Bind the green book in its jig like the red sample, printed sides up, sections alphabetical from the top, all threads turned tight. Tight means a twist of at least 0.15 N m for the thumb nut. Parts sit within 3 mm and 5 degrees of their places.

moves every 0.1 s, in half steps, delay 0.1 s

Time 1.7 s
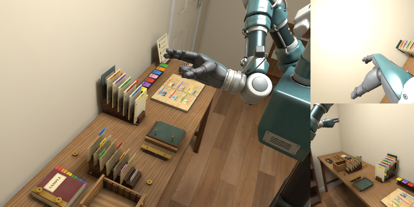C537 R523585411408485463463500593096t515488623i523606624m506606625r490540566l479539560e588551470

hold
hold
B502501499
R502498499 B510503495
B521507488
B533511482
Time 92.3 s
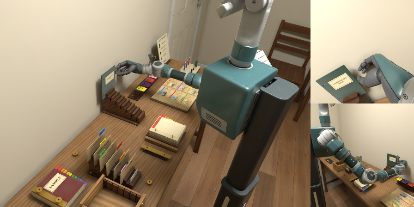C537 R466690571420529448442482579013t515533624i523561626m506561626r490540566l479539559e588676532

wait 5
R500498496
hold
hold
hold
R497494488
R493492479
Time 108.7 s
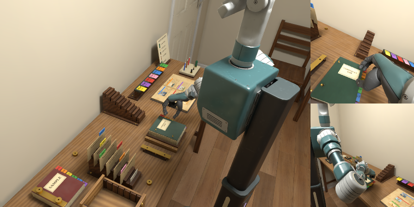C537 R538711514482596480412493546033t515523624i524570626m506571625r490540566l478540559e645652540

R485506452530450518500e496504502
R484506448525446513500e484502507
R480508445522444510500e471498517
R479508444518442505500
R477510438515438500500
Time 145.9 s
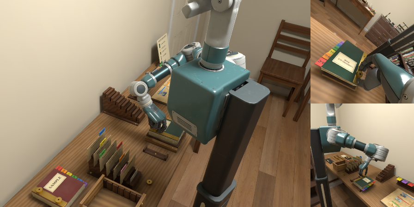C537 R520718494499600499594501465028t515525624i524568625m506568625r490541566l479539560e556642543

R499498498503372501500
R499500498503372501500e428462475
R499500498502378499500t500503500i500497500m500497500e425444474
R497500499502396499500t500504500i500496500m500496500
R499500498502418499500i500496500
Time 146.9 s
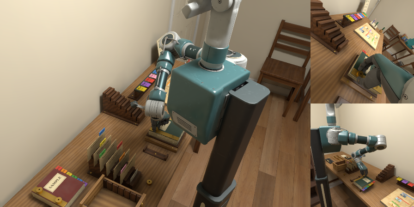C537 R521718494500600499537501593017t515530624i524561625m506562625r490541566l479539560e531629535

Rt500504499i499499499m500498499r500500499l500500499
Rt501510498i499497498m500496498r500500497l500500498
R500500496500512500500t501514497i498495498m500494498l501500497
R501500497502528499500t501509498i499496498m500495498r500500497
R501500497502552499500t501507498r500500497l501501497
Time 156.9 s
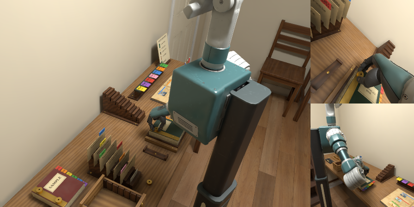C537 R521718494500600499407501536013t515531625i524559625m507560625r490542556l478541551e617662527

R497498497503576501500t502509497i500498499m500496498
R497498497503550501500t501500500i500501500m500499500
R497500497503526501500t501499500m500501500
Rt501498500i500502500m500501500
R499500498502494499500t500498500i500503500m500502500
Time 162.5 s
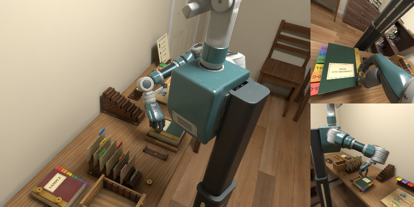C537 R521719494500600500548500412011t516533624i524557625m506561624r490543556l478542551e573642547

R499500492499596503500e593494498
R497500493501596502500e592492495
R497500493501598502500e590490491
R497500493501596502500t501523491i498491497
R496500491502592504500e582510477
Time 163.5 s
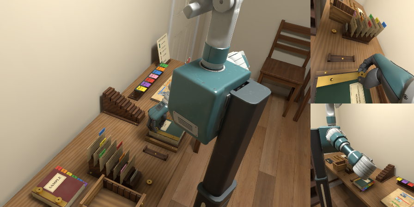C537 R521718493501600499411500455011t512532624i523556624m506562625r490543556l478542551e612647538

R495500498503546501500
R495498498503532501500
R495500498501518502500t507523491m500489495
R497500497
hold
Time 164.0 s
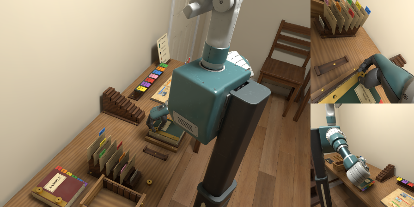C537 R521718493500600500401500490011t512532624i523556624m506562625r490543556l478542551e617654532

R497498497503500501500
hold
hold
Rt504514496i499496499m499493498
R496498495t501502500i500499500m500499500
Rt500499500i500501500m500501500
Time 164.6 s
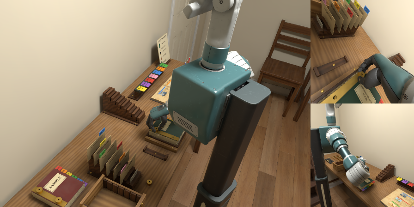C537 R521718493499600500400499492012t513532624i523556625m507562625r490543556l478542551e617654532

R498500496502496499500t500499500i500502500m500502500
R499500498502484499500t501499500i500503500m500502500
R500500500502466499500i500503500m500503500
R501500502500442500500t501496499i500508500m500505500r500498502l500499502
R499500503500426500500t502495499m500503500r500499504
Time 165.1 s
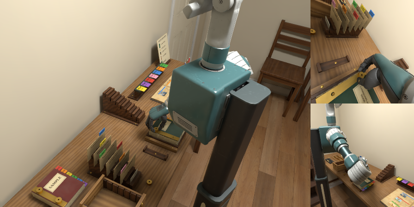C537 R521718493500600501403500477019t513528624i523560625m507565625r490543556l478542551e616652534

R499496503500418500500t502497500i501506501r500497505l501498505
R498496501500416500500m500501501r500499506l500499504e446462537
R500498500500412500500i500502500m500501500l500500503
R499500498499404498500i500501500r500501503l500500502
R500498496499394498500r500500502
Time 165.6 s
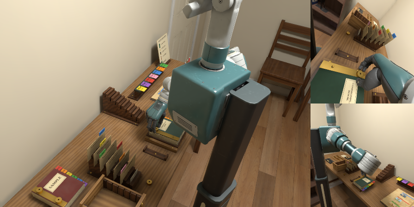C537 R520718495499600501442501418028t515525624i524568625m507568625r490540564l478540557e605643542

R500498496497388499500r500500502l500500501
R500498496499386498500l500500501e397510510
R500500496499386498500
R501498497499386498500l501499501
R503500497501388497500l501499501e396502493
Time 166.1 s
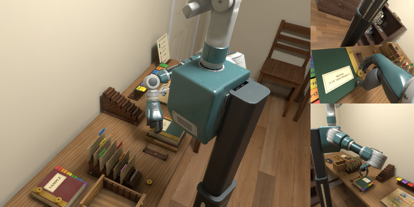C537 R520718494499600500525501403029t515525624i524568625m507568625r490541566l478540558e581645546

R501500497502388499500
R499500498502388499500e398482488
R499500498502388499500
R500498500502388499500
R501500497502388499500e424484477
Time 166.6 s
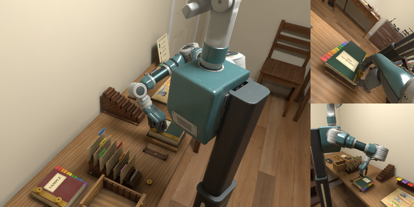C537 R520718494499600500597501475029t515525624i524568625m507569625r490540566l479539559e556643543

R501500497502388499500e422466477
R498500496502392499500t500504500i500496500m500497500e422452477
R499500498501404497500t500505500i500495500m500496500
R499500498501420497500i500495500m500496500
R501502497500444500500t500504500i500495500m500496500
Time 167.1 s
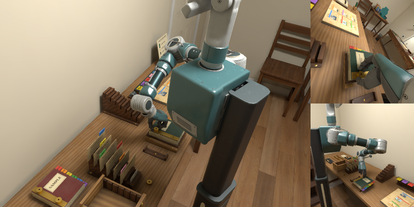C537 R520719494500600500579500561021t515529624i524564625m507565625r490540566l479539559e538636538

R501502497500468500500t500504500i500495500m500496500
R499500498500486500500t500501500i500494500m500496500
Rt500498500i500494500m500501500
Ri500494500
R500500496t500506499i499498499m499497499
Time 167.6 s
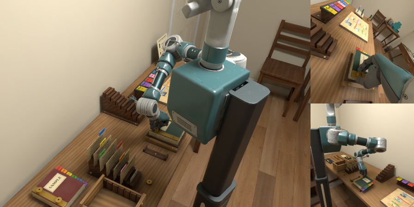C537 R521719494500600500564500577016t515529625i524557626m507563625r490540566l479539559e535634536

Rt501511497i498496497m499494498r500500497l500500498
R500500496500510500500t501512497i498496497
R500500496500522500500t501512497i499493497m500494498r500500497l501500497
R503500497500536500500t501514496i499492497m500492497r500500497
R503500497500546500500t502516495i498491497m500491497l501501498
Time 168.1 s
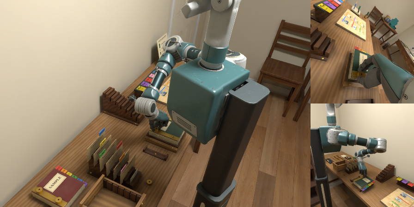C537 R520719494500600500571500570013t515532624i524557625m506562625r490540563l479539557e536634536

R503500497500556500500t502519494i498490497m499489496r500500497l500500498
R503500497501562502500t504520493i498490496m499488495l500500498
R502500495501564502500t505522492i497490496m499487494r499500497l500500498
R502500495500564500500t506523492l500501498
R502498495500564500500r500501498l500501498e535508515
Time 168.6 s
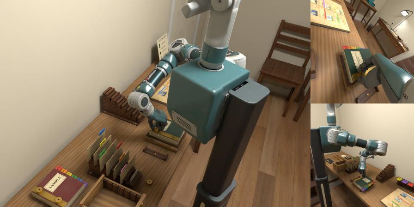C537 R521719494499600500596501527011t513532624i524556625m506561625r490540559l479540553e542638539

R502500495498564501500i498489496
R501500493498566501500
R501500493500566500500r499501499l500501499
R501500493500564500500e546504515
R501500493500564500500
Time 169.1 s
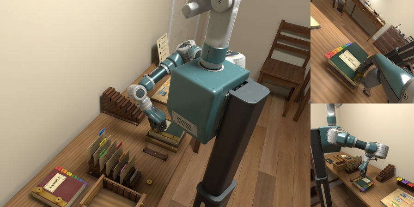C537 R521719494500600500596500472011t513533624i525556625m506561625r490542557l478541551e552641543

R501500493499566503500t506523492r500502499
R501500493499566503500
R501500493499564503500
R500500491500564500500e555498511
R499500492500564500500t508523491
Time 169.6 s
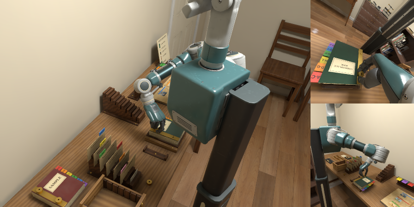C537 R521719494499600500566501425011t512532624i525555625m506561625r490543556l478541551e566642546

R499500492500566500500
R499500492499562503500
R499500492499556503500
R499500492499544503500
R497500493500534500500
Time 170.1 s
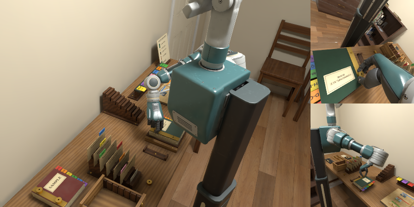C537 R521719494499600500520500402011t512532624i525555625m506561625r490543556l478541551e580642547

R497500493500520500500t509524491
hold
R497500493501502502500
hold
hold
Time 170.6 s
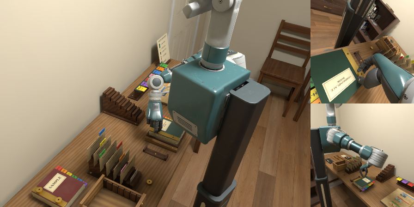C537 R521719494500600500508501400011t513532624i525555625m506560624r490543556l478541551e584642547

Rt506516495i498494497m500493497
Rt502504499i499499499m500498499
Rt500499500i500501500m500501500
Rt500499500i500501500m500502500
Rt500499500i500502500
Rt500499500i500502500m500503500
Rt501495499i500509500m500507500r500499502l500499501
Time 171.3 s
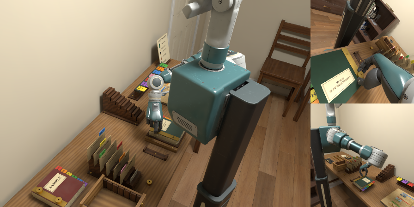C537 R521719494500600500508500400017t513528624i525558625m506562625r490543556l478541551e584642547

Rt502492500i500515500m500509501r500496504l501497503
Rt502495500i499512500m500506501r500499505l501498505
Rt501499500i499505500r500499503
Ri499500500m501500500r500501504l500500502
Rr500501503l500500502
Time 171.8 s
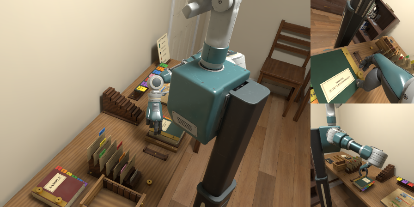C537 R521719493499600500508500400034t515522624i524572625m506571625r490541561l479539555e584642547

R501498497r500500503
Rl501500502
R501496497
R499488498r500499501l500500502
R499476498r500499501e504484505
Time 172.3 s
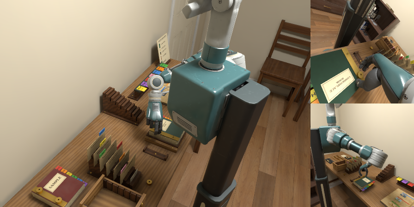C537 R521718494499600500508501400033t515523624i524571625m507571625r490541565l479539558e584642547

R499458498r500499501e505476507
R498442496r500500501e508472508
R498432496e510468509
R499432498
R499446498
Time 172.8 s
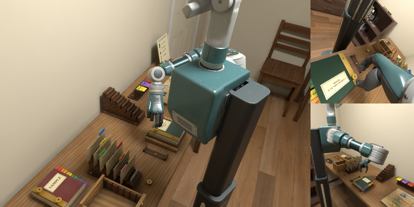C537 R521706494499600501508501400033t515523624i524571625m507571625r490540566l478539560e585636548

R501466497
hold
R501496497
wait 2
B498501500
B491506500
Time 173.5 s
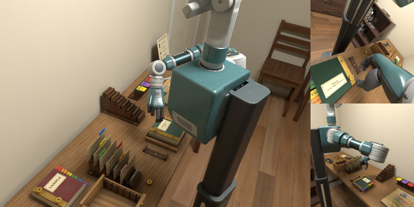C537 R521700494499600500508501400033t515523624i524571625m507571625r490540566l478539560e587633549

B482514500
B478518500
B483514500
hold
hold
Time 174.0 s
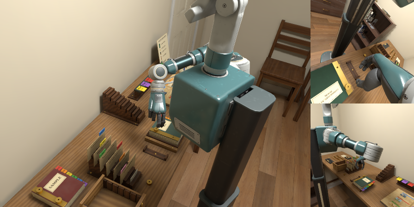C537 R522699483499600501509501400033t515523624i524571625m507571625r490540566l478539560e587633540

hold
hold
R499498492
hold
hold
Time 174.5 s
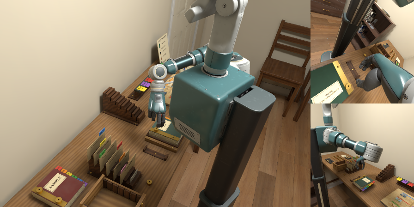C537 R522700485499600500508500400033t515523624i524571625m507571625r490540566l478539560e588633540

hold
hold
R498506477501498506500
R496514451502494514500
R495526415502488525500
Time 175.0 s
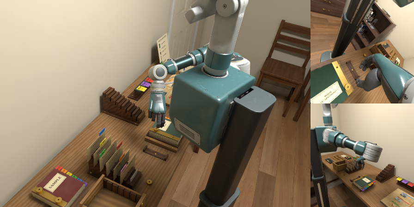C537 R522700484499600501508501400033t515523624i524571625m507571625r490540566l478539560e587633540

R491536390503486531500
R488540374501484528500
R486540370502484519500
R483540372501484502500e389562466
R481540373501484487500
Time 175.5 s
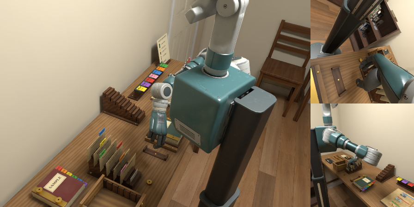C537 R519709458478597501520506402033t515523624i524571625m507571625r490540566l478539560e576645537

R479540378499484474500
R482542385501486469500
R490548417502490475500
R493554450500494485500
R498548481
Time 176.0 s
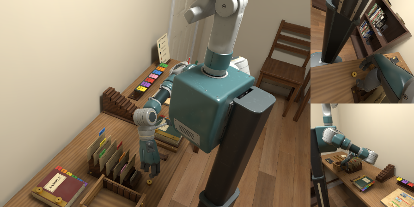C537 R515720429497600500533501405033t515523624i524571625m507571625r490540566l478539560e545659520

R501534493499498498500
R501518497
hold
R499500498
hold
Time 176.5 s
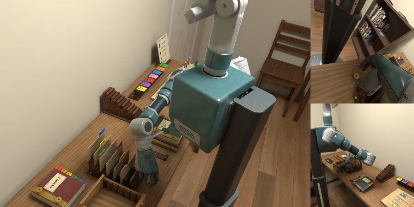C537 R515727427500600500534500406033t515523624i524571625m507571625r490540566l478539560e544664516

hold
hold
R500512500
R502524504
R502530504
R500528500t500502500i500498500m500497500
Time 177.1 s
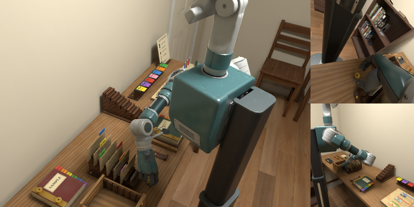C537 R514729427499600500534500406033t515523624i524571625m507571625r490540566l478539560e545664516

R501522497t500504500i500496500m500495500
R500516496i500496500m500495500
Rt500503500i500496500m500495500
Rt500503500i500496500m500495500
Rt500503500i500496500m500495500
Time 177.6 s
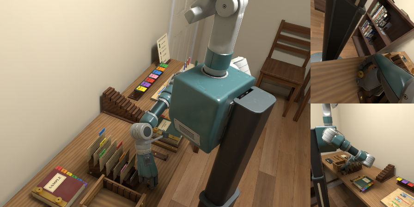C537 R515734428500600500534500406024t515526624i524567625m507565625r490540566l478539560e545666515

Rt500503500i500496500m500495500
Rt500503500i500496500m500494500
Rt500499500i500496500m500500499
Ri500496500
Ri500495500
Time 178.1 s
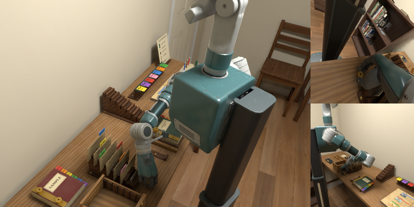C537 R515734428499600499534500406017t515528624i524561625m507560626r490540566l478539560e545666515

Ri500495500
Rt500505499i499499499m499498500
Rt501509499i499499499m499497500r500500497l501500498
R499496498m500497499
R499484498i499497499m500497499r500500497l501500497
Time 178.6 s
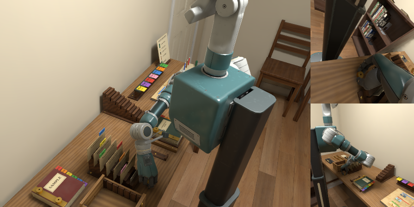C537 R515734428499600500534500406016t515528624i524558625m506560625r490540566l478539560e545666515

R499464498t501508498i499495498m500496498r500500497
R502438499501496502500t501509497m500495498r500500497l501500497e484466518
R507434506504482505500r500500497e475458518
R513452519509462511500r500500497l500501498
R517476528511444515500t501510497l500500498
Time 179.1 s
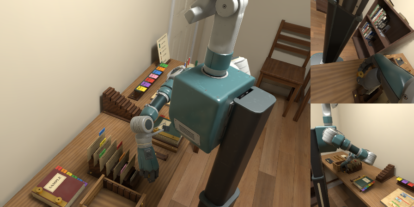C537 R515725428498600500536501407014t515530624i524558625m506560625r490540561l479539555e543661518

R520488535513436519500t501509498r500501497l500501498
R522492536513434519500l500501498
R522492536513434519500
R522492540514432516500r499501499l500501499
R525492546512432512500
